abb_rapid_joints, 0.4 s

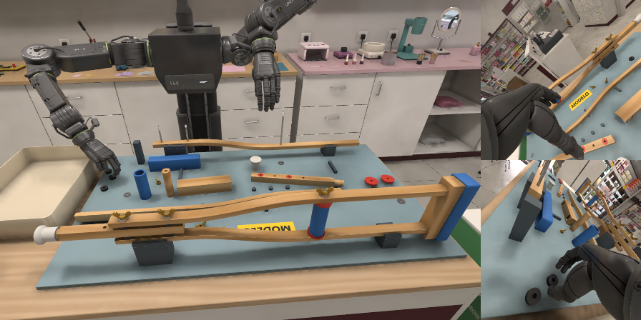R joints 100 70 -122 109 108 -34 -36, 467 -253 40, 0 0 -100, 50 87 0, 32, tips 13 17 105, 20 62 105, 5 62 105, -8 34 56, -18 33 50. L joints -29 136 37 109 97 -51 55, 536 226 291, 0 0 -100, -100 0 0, 81, tips 13 10 103, 18 -89 104, 3 -90 105, -11 -90 102, -24 -88 86. Torso joints 745. Base. Camera 1208 128 551, -83 5 -55, 7 100 -1
T_ROB_R: MoveAbsJ [99.5,69.6,-121.8,108.6,108.4,-34.1,-36.2], vmax, fine, tool0;
T_ROB_R: g_MoveTo 31.7;
T_ROB_R: Set_thumb [12.8,17.5,104.6];
T_ROB_R: Set_index [19.5,61.7,105.5];
T_ROB_R: Set_middle [5.2,61.8,105.2];
T_ROB_R: Set_ring [-8.2,33.8,55.8];
T_ROB_R: Set_little [-17.8,32.6,50.1];
T_ROB_L: MoveAbsJ [-28.9,136.4,36.8,109.0,97.0,-51.1,54.7], vmax, fine, tool0;
T_ROB_L: g_MoveTo 80.6;
T_ROB_L: Set_thumb [12.6,10.3,103.3];
T_ROB_L: Set_index [17.8,-89.0,104.3];
T_ROB_L: Set_middle [3.4,-89.5,105.3];
T_ROB_L: Set_ring [-10.6,-90.1,102.1];
T_ROB_L: Set_little [-23.7,-87.9,85.7];
Set_torso [745.3];
Set_base [0.0,0.0,0.0];

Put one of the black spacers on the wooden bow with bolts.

T_ROB_R: MoveAbsJ [97.9,68.2,-123.2,107.0,109.3,-31.4,-38.0], vmax, fine, tool0;
T_ROB_R: g_MoveTo 32.0;
T_ROB_R: Set_thumb [12.8,17.7,104.4];
T_ROB_R: Set_index [19.5,61.9,105.5];
T_ROB_R: Set_middle [5.2,62.0,105.2];
T_ROB_R: Set_ring [-8.6,33.8,56.2];
T_ROB_R: Set_little [-17.2,32.6,50.2];
T_ROB_L: MoveAbsJ [-29.0,136.4,36.7,109.2,96.8,-50.9,55.0], vmax, fine, tool0;
Set_torso [746.7];
